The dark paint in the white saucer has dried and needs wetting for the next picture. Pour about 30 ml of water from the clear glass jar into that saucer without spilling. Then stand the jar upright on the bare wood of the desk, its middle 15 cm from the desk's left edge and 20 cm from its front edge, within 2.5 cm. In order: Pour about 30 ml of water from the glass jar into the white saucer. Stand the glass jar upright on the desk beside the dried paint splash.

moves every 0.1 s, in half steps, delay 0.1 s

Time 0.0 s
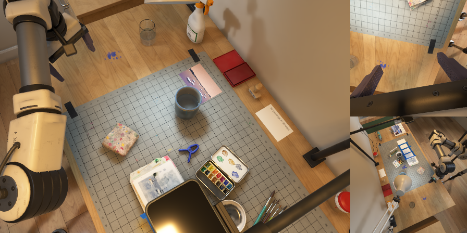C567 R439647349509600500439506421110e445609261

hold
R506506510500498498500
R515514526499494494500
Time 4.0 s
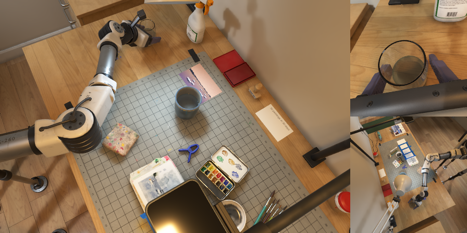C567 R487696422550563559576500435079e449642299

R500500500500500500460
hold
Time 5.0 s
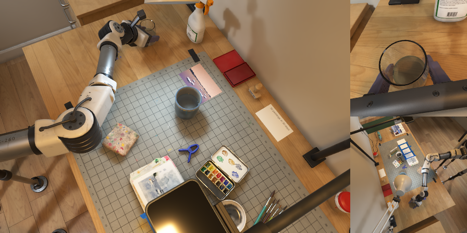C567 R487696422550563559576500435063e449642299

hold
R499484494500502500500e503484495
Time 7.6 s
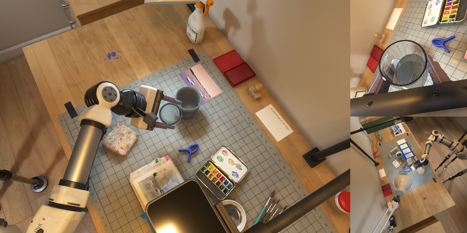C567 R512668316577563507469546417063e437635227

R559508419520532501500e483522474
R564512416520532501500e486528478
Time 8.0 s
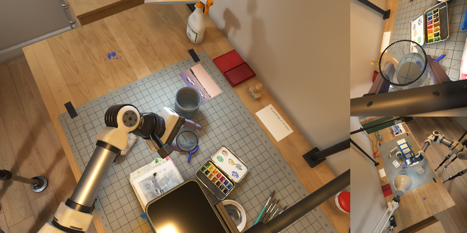C567 R525670298577563498451557434063e434641222

R574522418519528498500e495528495
R577524423519524498500e498530500
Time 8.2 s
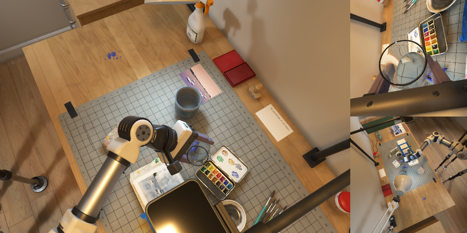C567 R533673289577563494445562444063e433645221

R580524426517522498500e501526504
R581528430515518497500e509526514
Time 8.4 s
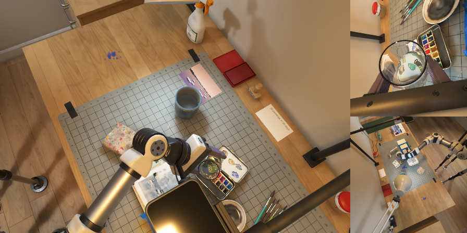C567 R542676281577563492441566453063e433647222

R582530435513516499500e510522519
R577530441511512498500e515516524
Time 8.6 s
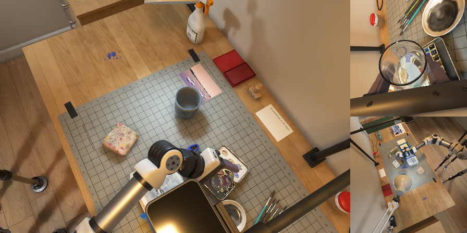C567 R551679273577563490439568460063e434650224

R569528450509510498500
R553522465507506497500
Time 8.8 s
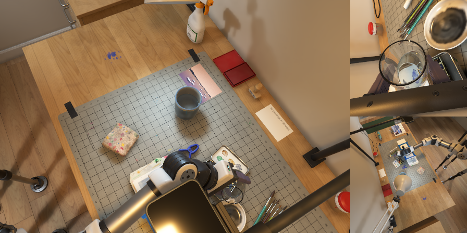C567 R558683267577563490437570465063e436651227

R536514477
R519504490
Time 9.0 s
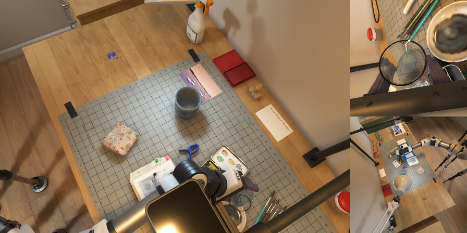C567 R562685264577563490437571467063e437653229

hold
R500498502500500500500
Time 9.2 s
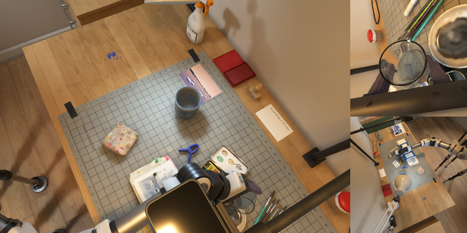C567 R563685264577563490438571467063e438653229

R500498502
hold
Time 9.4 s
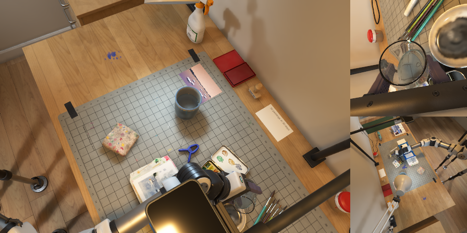C567 R563685264577563490437571467063e438653229

hold
hold
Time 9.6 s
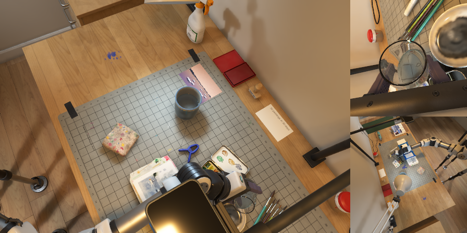C567 R563685264577563490437571467063e438652229

hold
hold
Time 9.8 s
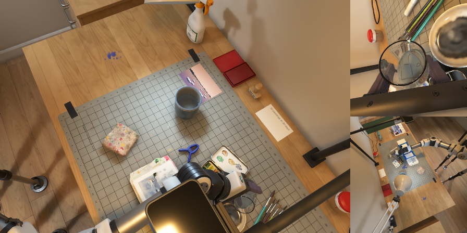C567 R563685264577563490438571467063e438652229

hold
hold
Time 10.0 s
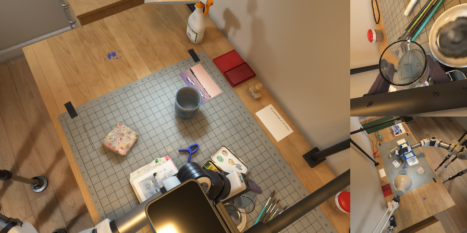C567 R563685264577563490438571467063e438652229

hold
R505498497519516498500
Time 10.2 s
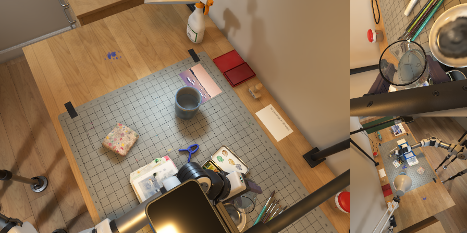C567 R563685264577563490438571467063e438652229

R508498492540532495500
R511500488553542493500
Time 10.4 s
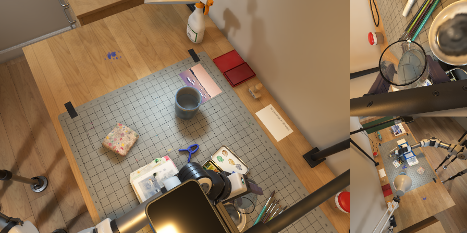C567 R564685264577563490436575484063e438655230

R512500484555546494500
R509500488540534495500
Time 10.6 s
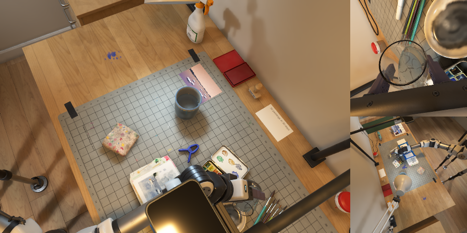C567 R565685262577563490437577511063e438658232

R504498493521518497500
R501498496513510499500
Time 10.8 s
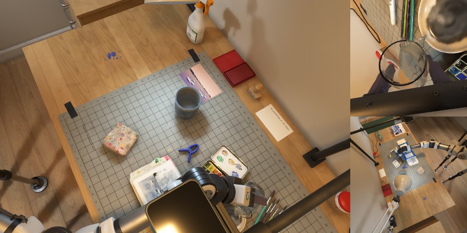C567 R566685261577563490440577522063e438659232

R500498498509508498500
R500498498507506497500
